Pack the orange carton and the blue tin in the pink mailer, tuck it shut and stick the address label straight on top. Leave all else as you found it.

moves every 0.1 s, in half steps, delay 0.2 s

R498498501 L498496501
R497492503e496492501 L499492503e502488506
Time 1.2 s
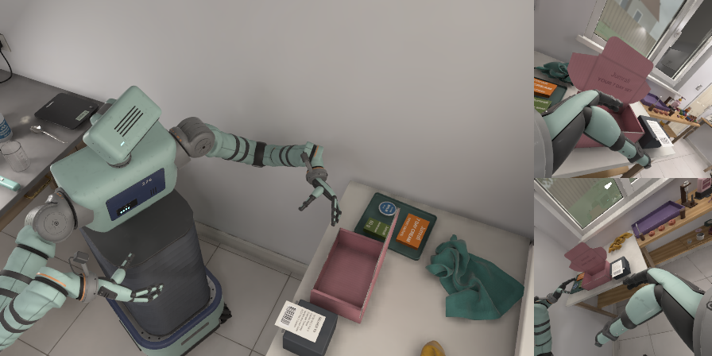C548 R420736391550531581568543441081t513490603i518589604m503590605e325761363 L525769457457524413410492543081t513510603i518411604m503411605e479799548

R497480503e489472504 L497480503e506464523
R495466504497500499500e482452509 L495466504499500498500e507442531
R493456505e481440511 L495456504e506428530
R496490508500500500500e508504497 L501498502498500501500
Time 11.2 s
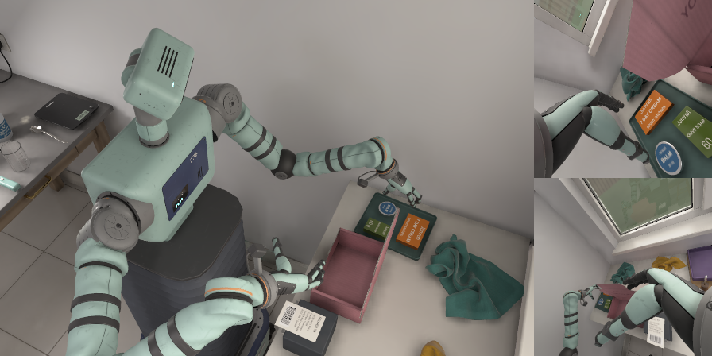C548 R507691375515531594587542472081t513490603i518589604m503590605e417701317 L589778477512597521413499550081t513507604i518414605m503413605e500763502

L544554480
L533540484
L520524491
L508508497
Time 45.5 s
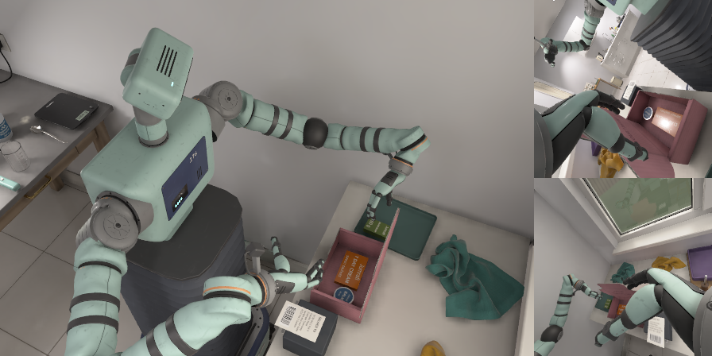C548 R506691375515531594587542472081t513490603i518589604m503590605e416701317 L567757453501595469574521564072t513503605i518419606m503418605e523738509

L500488500
L498494501497502499500
hold
hold
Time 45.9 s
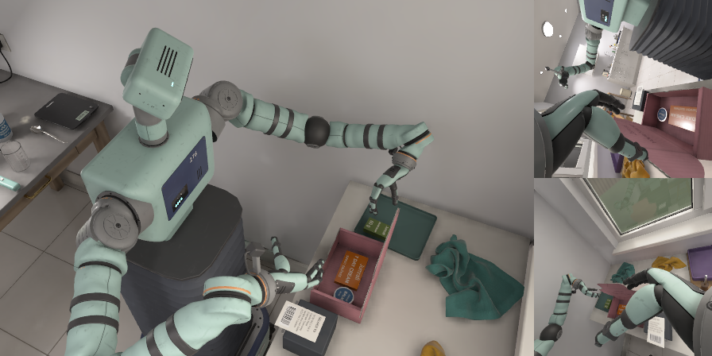C548 R506691375515531594587542472081t513490603i518589604m503590605e416701317 L569753452502588453581526552072t513503605i518419606m503418605e524736509

hold
hold
L496498501
L496498499
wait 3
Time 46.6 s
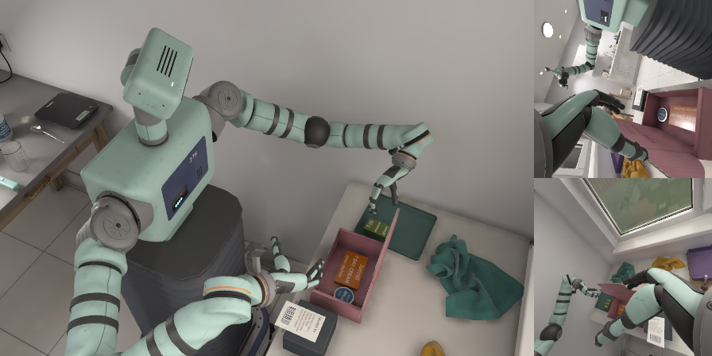C548 R506691375515531594587542472081t513490603i518589604m503590605e416701317 L569753452502588453581526552072t513503605i518419606m503418605e524736509

R499496503502500499500
R499494509506498500500
R498490518518496502500e504508501
R497484527529494503500e504510501
R499476532540494505500e511518502
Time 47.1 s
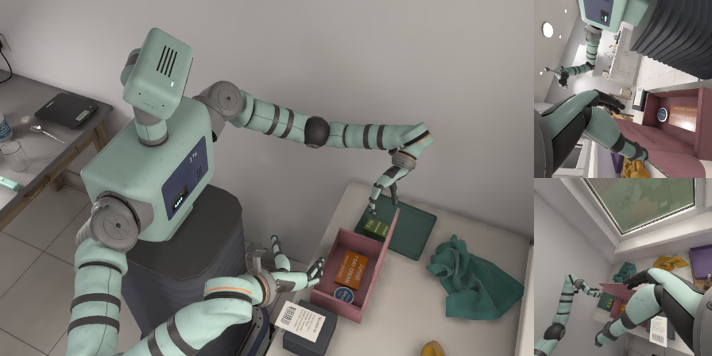C548 R506690376514527595587543475081t513490603i518589604m503590605e417702317 L569753452502588453581526552072t513503605i518419606m503418605e524736508

R499466534553494507500e514524504
R502458531565494511500e517528505
R507452525576494516500e519534506
R515448512584498521500e520536508
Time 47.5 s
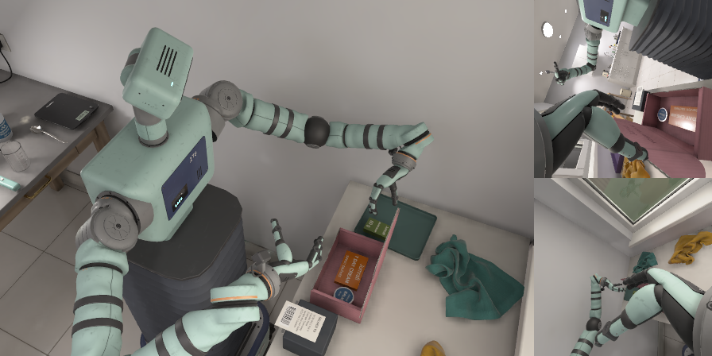C548 R506683383509494599585552496081t513490603i518589604m503590605e418705317 L569753452502588453581526552072t513503605i518419606m503418605e524736508

R525450493593500529500e516540509
R536462475598502537500e517546511
R549480457601506547500e517550513
R559506445605508556500e516552516
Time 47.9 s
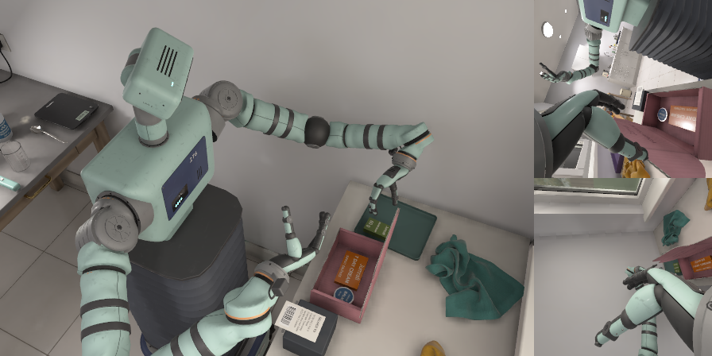C548 R510672384513443581576558529081t513490603i518589604m503590605e422712319 L569753452502588453581526552072t513503605i518419606m503418605e524736508

R567538438606508564500e515552518
R571574443603506574500e514550521
R568608457596504580500e512550521
R556634478592502586500e511548524
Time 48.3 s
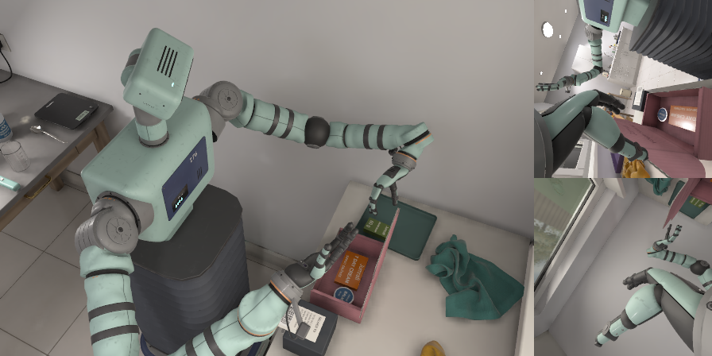C548 R527675369554417513552544573081t513490603i518589604m503590605e425723322 L569753452502588453581526552072t513503605i518419606m503418605e524736508

R539652503584498587500e509546525
R518654527575492586500e508542523
R498650547568488584500e507538521
R480636562558484581500e507532521
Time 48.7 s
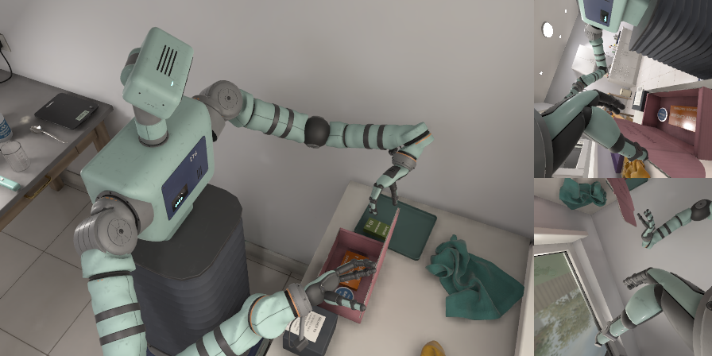C548 R539708364592473473532514594081t513490603i518589604m503590605e427733327 L569753452502588453581526552072t513503605i518419606m503418605e524736508

R468614571549482574500e505526520
R458594572544482563500e504522518
R454572567536482553500e503518514
R457554558529482545500e505516513
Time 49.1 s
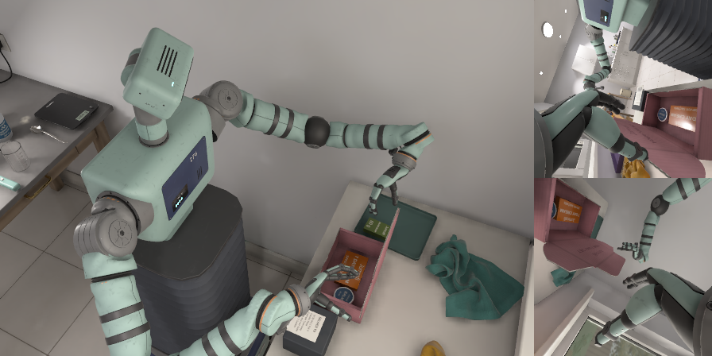C548 R535739379592538486519488597081t513490603i518589604m503590605e427742332 L569753452502588453581526552072t513503605i518419606m503418605e524736508

R463536545520484533500e506512511
R473520531514488523500e505508507 L498496501
R484508516508494512500
R494502506
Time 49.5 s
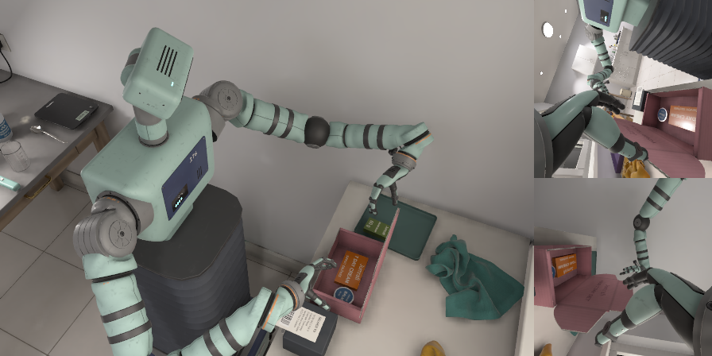C548 R526751391576564507513474596081t513490603i518589604m503590605e427746335 L569753452502588453581526552072t513503605i518419606m503418605e524736508

R496498501
hold
hold
hold
hold
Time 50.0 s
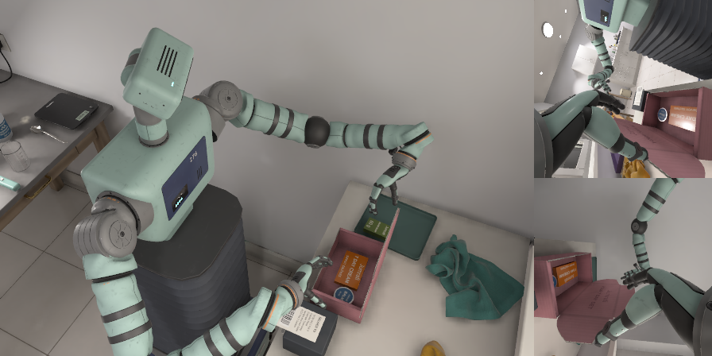C548 R524752392574566509513473595081t513490603i518589604m503590605e427747336 L569753452502588453581526552072t513503605i518419606m503418605e524736509

R498496501
R496494501
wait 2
R500498500501500502500 Li500499500m500501500
R507498502499496504500t500506501i500494501m500494500 Lt500495500i500504500m500505500
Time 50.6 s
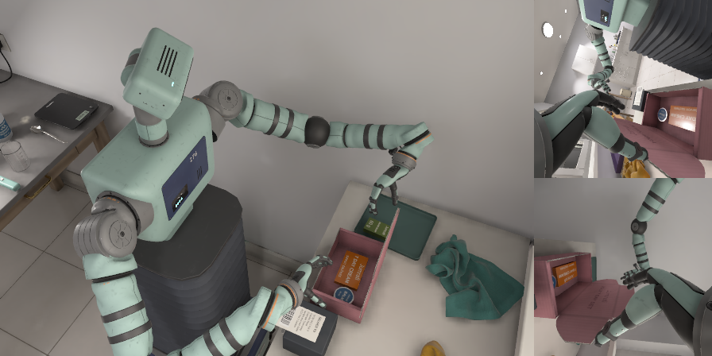C548 R524751392574566509513473595081t513490603i518589604m503590605e427746335 L569753452502588453581526552072t513503605i518419606m503418605e524736508

R517498505499492509500t500511501i500489501m500488500 L499496498i500504500
R532498508499486515500t500508501i500494501m500488500 L501498496
R544498510499480522500t500505500i500496500m500495500 L502498495i500499500m500501500
R553498511500476525500t500502500 L502496495t500494500i500503500m500503500
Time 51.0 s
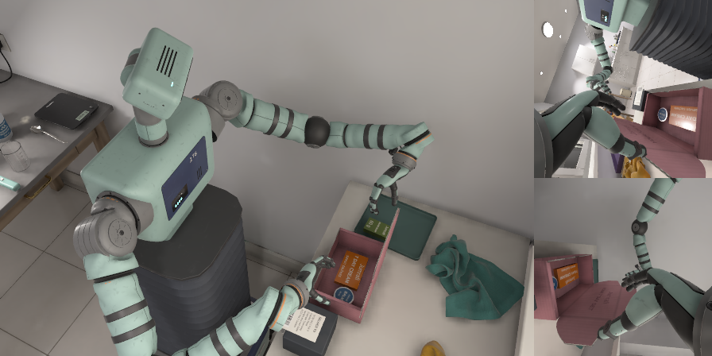C548 R527752393570570512510474596071t513497605i518580606m503581605e431745335 L569753451502588453581526552064t513499605i518422606m503423605e524736508

R555498512499476526500t500511501i500492501m500498500 L502496493t500499500i500499500m500501500
R556498514499476526500t500502500i500498500m500499500 L502496493t500494500i500503500m500502500
R553498513500478523500t500507500i500497500m500497500 L502496493500498500500t500502500i500500499m500499500
R551498507500482519500t500497499i500502499m500499500 L509496490
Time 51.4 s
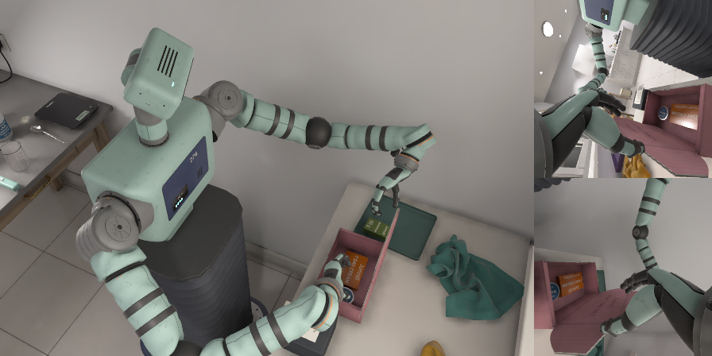C548 R537753395555581522499475597063t513502605i518577606m503578605e449736340 L570753450502588453581526552059t513496605i518423606m503425605e524735507

R547500500498488513500 L516498486
R535506496498494507500m500501500 L517506483
R523516492499500503500t500498500 L516514486
R512526492 L510524492t500501500
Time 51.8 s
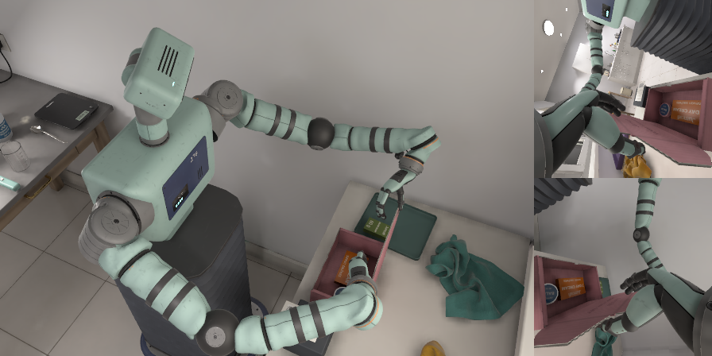C548 R550754398538588529488474596060t513503604i518577605m504576605e466726351 L573754448502588453581526553061t513497605i518423605m503424605e526733503

R504534492500504500500 L502532499502498499500
R498536494499506498500 L498534501502494499500
R495532498497510499500 L497532503499490498500
R492524501498520501500 L495524504499482498500
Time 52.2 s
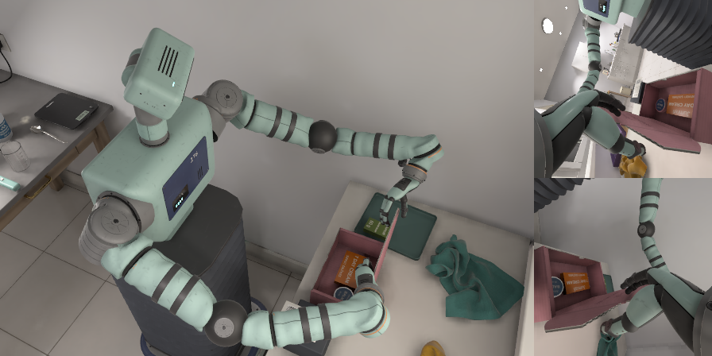C548 R553760396537588528490473596062t513502604i518577605m503577605e469726357 L576760446502588453580526554062t513498605i518423605m503424605e527731498

R490516501500528500500 L491514503500474500500
R489508504500532500500 L485508501500468500500
R488504508500534500500 L483504500500466500500
R489504512499534498500 L482502498500466500500
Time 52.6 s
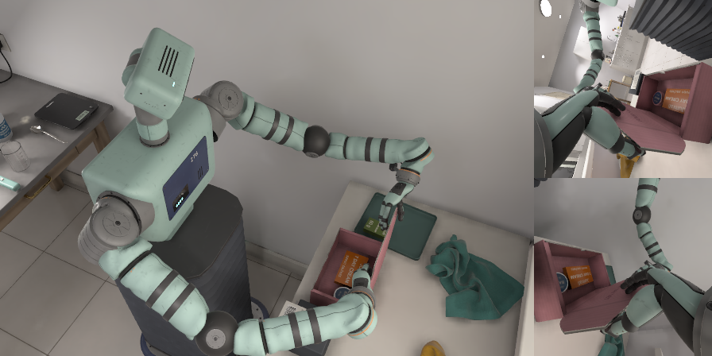C548 R552766396541589521506475597062t512502604i518577605m504577605e464732353 L575766447510588454571526566062t513498605i518423605m503424605e523739502

R493504515499534498500m499499500e477504478 L483502493500466500500
R494502519502534499500 L481502490500464500500
R495500523502532499500 L478502485498466501500t502497500m499499500e456546501
R498500530500530500500t503502500 L474500480498470501500
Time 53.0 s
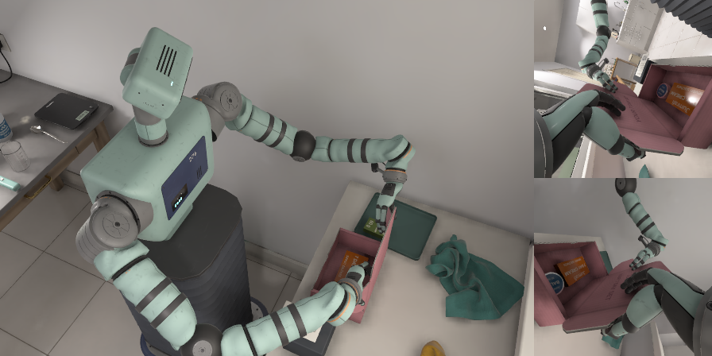C548 R550767398545589509530475592063t511500604i518577605m504576605e458735348 L572766447522589459552525582064t511500604i518423605m504424605e514750508

R500498536500526500500t503503501 L472498476498476501500
R503496539502518499500 L471498472500484500500t502497500
R506496536502510499500t502504501 L473496471500490500500
R506496528 L479496476t502496501
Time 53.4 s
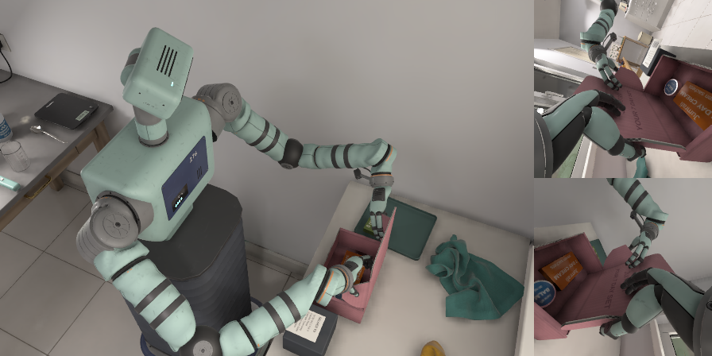C548 R550767405546589500548475584064t513500604i518577605m503576605e457735347 L568767443529588464534526591064t512500604i518423605m503423605e505759508

R502496518t502507501 L487496481t502495501
R500498511t502508501 L492496488
R499498504t502509501 Lt501493501
L495498498t501493501
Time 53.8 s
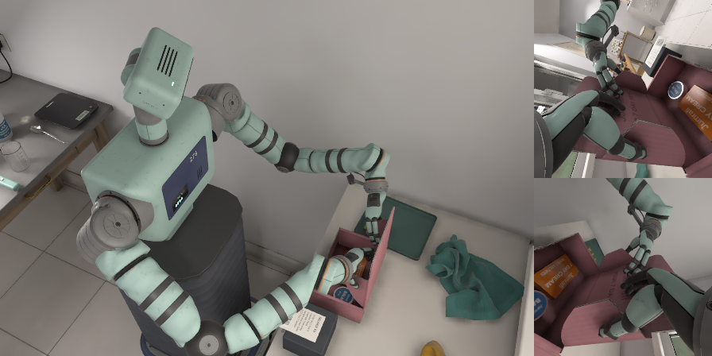C548 R551767410546589499550474583066t513498604i518577605m503576605e459736350 L565767439531588465531526592065t513501604i518423605m503423605e503761507

Rt502509500 Lt501492500
hold
Rt501508500
Lt501493501
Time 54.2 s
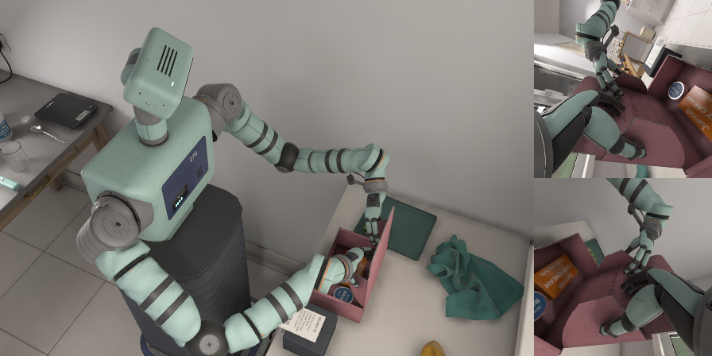C548 R551767410547589499550474583063t513501604i518577605m503576605e459736351 L565767438531588465531526592064t513499604i518423605m503423605e503761507

Lt501493501
Rt501505501i500501500m500502500
R496494495t501499501i500507500m500507500 L499494503
R492492488t501496501i500508500m500511500 L501492510
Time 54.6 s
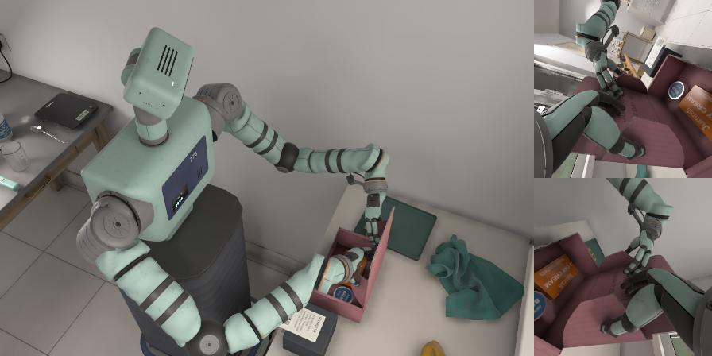C548 R551767410547589499550474583061t513502604i518577605m503576605e459736351 L565767438531588465531526592063t513498604i518423605m503423605e503761507

R486486477t501493500 L505488521
R480480469500498500500t500493499i500504500 L509480531500502500500
R477472464t500494498 L511470536
R475464464t499496499 L512462540t500499500e517482519
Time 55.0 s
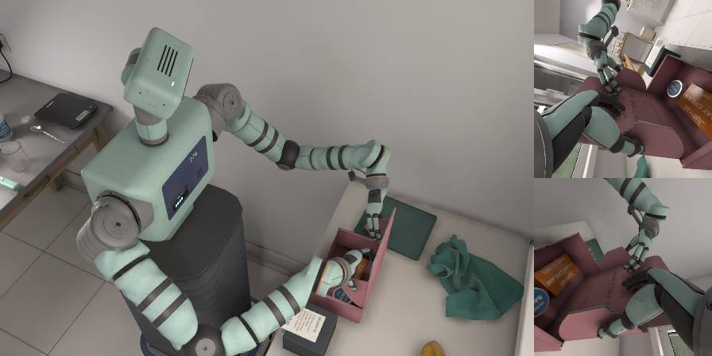C548 R549765406547589500550474583078t514495605i518585605m503587605e458736348 L566765442530588465531526591059t513495605i518423605m503423605e503760508

R477458470501500497500t499498500 L509460537t500503499
R480456479505502496500 L504460530499496504500t499505499
R483462489511506494500 L502466525499492509500
R487472498518510490500 L502476518500488513500
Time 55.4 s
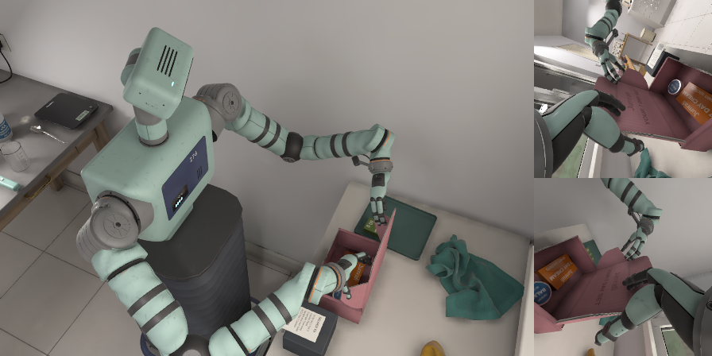C548 R545758400548588501549473583081t513490604i518587605m503587605e453732341 L568758450530588464531526591058t513494605i518423605m503423605e506757514

R491478505524512485500 L503486514500486519500
R493482509528514484500 L503492514499484522500
R493484511528514484500 L505494513499482522500
R493486511529514481500 L505494513499482522500
